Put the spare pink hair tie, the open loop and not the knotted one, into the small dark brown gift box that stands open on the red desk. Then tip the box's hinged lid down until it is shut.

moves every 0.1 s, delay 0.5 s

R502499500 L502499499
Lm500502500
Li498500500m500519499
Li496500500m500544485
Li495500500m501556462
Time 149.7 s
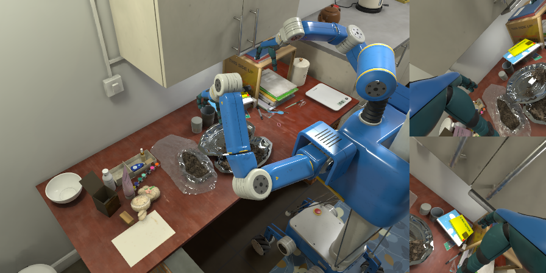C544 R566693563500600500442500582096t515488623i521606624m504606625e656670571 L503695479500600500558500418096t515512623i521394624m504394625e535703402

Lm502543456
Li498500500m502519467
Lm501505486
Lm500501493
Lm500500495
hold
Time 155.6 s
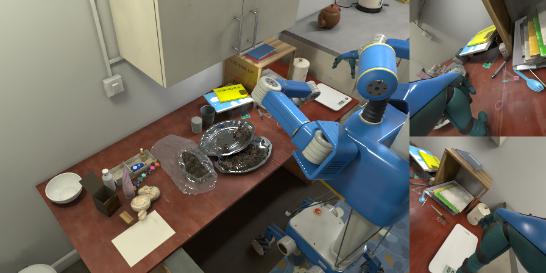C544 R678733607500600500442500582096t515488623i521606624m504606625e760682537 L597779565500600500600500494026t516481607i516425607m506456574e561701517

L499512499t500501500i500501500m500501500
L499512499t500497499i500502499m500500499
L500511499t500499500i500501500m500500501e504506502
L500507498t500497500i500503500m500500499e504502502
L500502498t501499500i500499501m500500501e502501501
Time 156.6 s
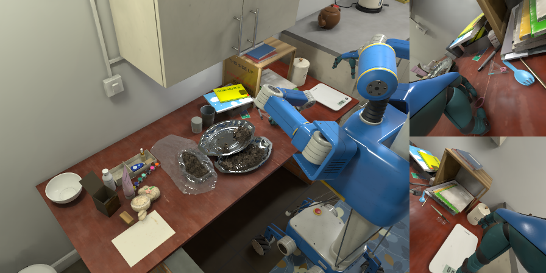C544 R678733606500600500442500582096t515488623i521606624m504606625e760682537 L597795569500600500600500498018t517477606i517431607m506457574e565710520

Lt501495500i500504501
hold
hold
Li500504501
Li500504501
Lt500503501
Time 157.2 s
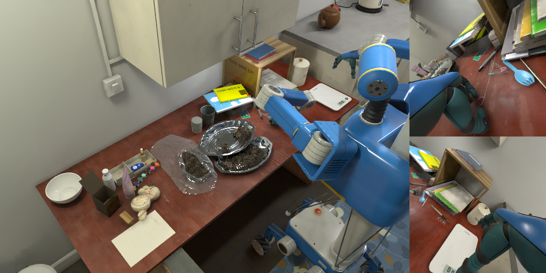C544 R678733606500600500442500582096t515488623i521606624m504606625e760682537 L597795569500600500600500498017t516476606i517431607m506457575e565710520

Li501504501
Li501504501
Li501504501
Li500504500
Li500504500
Li500504500
Li500504501
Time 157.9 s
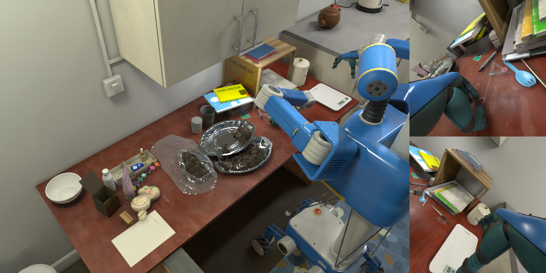C544 R678733606500600500442500582096t515488623i521606624m504606625e760682537 L596795569499600500600501499011t517473606i518438607m506457575e565710520

Li500504501
Li500504501
Lt500498500i500500499m500500499
Lt500496499i500501499m500500497
hold
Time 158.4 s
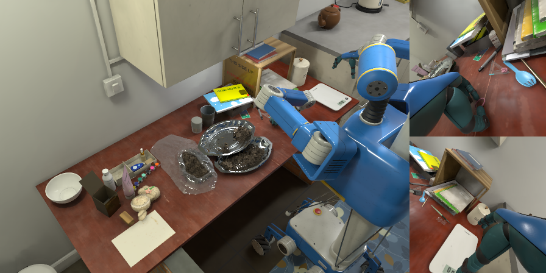C544 R678733606500600500442500582096t515488623i521606624m504606625e760682537 L596795569499600500600501499008t517473606i519443607m506457575e565710520

L500500498t501496499i501504499m500500497
L500496498t500497499m500500497
L500492498t500496498i501506497m500500497
L500488499
L500481499t500498498m500500497
L500473499t499500499i501504498m500500497
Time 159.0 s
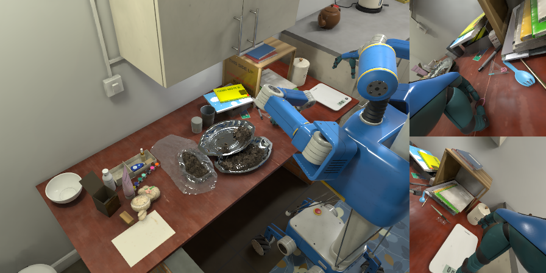C544 R679733606500600500442500582096t515488623i521606624m504606625e760682537 L597795569499600500600501498007t517472606i519443607m506456572e565710520

L499464498m500500497
L497456497t499500499e495473494
L493453495
L487453492m500500501e490465487
L477458487e485463481
